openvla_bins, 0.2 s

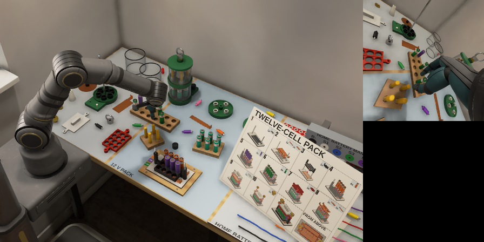R -113 -29 1598, 0 73 69, -18 -68 71, 15, tips 12 20 104, 13 59 105, 5 37 62. Base. Camera 2029, 0 -72 -69

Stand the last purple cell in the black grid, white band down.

116 104 153 129 128 128 50 128 128 128 128 128 128 128 128 128 128 128 128
